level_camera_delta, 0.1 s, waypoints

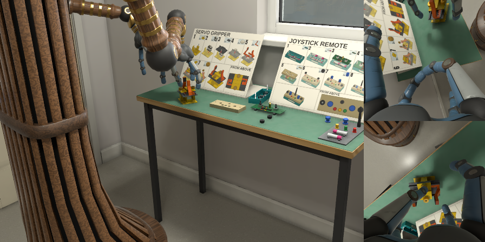R -37 538 1813, 0 100 0, 58 0 81, 75, tips 0 0 178, 95 1 179, 0 95 179, -94 0 179. L -128 481 2054, 57 79 -23, -38 0 -92, 0, tips 0 8 162, 131 0 169, 0 -8 162, -131 0 169. Base. Camera 629, -2 37 93, 100 6 0

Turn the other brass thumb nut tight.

R501500499500409500500t500500500i500500500m500499501r500500500 L500500501500501500500t500499499i500500500m500503498r500500500 B500500500
